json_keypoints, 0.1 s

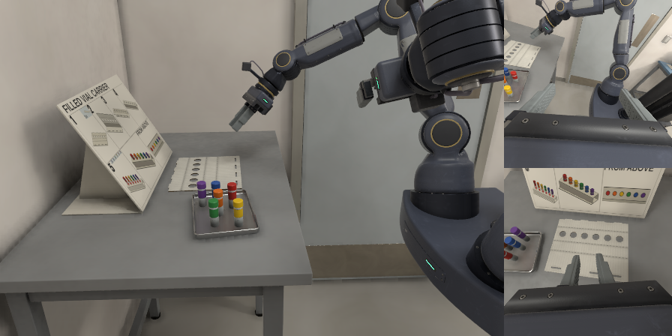R 595 -348 137, 67 18 -72, 24 -97 -1, 27. L 324 153 328, -14 -91 -39, -97 5 23, 110. Base. Camera 562 744 448, -1 -93 -38, -100 2 -2
{"right": {"points": [513.7, -369.5, 222.9, 589.0, -325.6, 137.2, 600.3, -370.9, 136.7]}, "left": {"points": [340.9, 261.5, 375.5, 260.9, 155.9, 342.9, 387.3, 149.2, 313.3]}, "base": [0.0, 0.0, 0.000]}

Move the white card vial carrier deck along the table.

{"right": {"points": [570.1, -366.4, 213.3, 640.6, -331.0, 119.9, 647.9, -377.1, 119.6]}, "left": {"points": [340.8, 261.7, 375.5, 260.6, 156.2, 343.0, 387.0, 149.3, 313.4]}}
